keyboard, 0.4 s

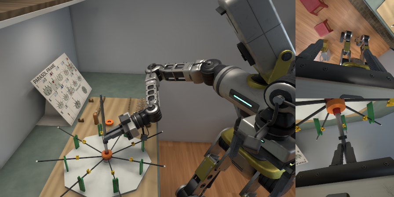R -146 547 608, -88 34 -32, 34 0 -94, 10. L 258 379 315, 0 100 0, -43 0 90, 110. Base. Camera 701, 2 52 86, 100 -3 0

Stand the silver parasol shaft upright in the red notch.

R> f18 x10
